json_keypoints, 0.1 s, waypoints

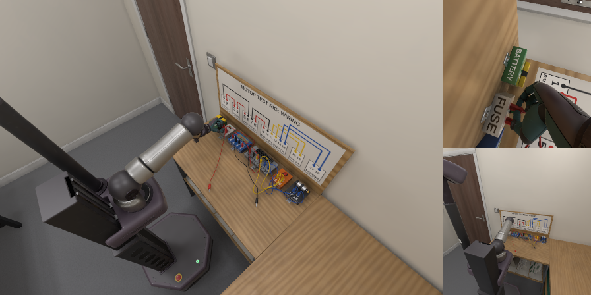R 697 210 870, 71 -54 -45, 61 79 2, 0, tips 17 36 105, 18 57 108, 7 45 62, -10 43 56, -22 42 51. Base. Camera 175 -523 1862, 33 50 -80, 78 -62 -7
{"arm": {"points": [611.2, 275.0, 923.4, 690.8, 202.4, 869.7, 703.0, 218.2, 870.1], "thumb": [17.3, 36.3, 105.3], "index": [18.5, 57.3, 107.8], "middle": [6.6, 45.3, 62.5], "ring": [-10.1, 43.3, 55.6], "little": [-21.9, 41.7, 50.9]}, "base": [0.0, 0.0, 0.000]}

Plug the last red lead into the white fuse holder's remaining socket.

{"arm": {"points": [610.8, 274.8, 926.4, 689.9, 202.1, 871.8, 702.6, 218.6, 872.2], "thumb": [17.3, 34.2, 105.3], "index": [18.3, 59.4, 108.1], "middle": [6.6, 44.5, 63.1], "ring": [-10.2, 43.6, 55.4], "little": [-21.2, 40.9, 52.7]}, "base": [-0.2, 0.3, 0.000]}
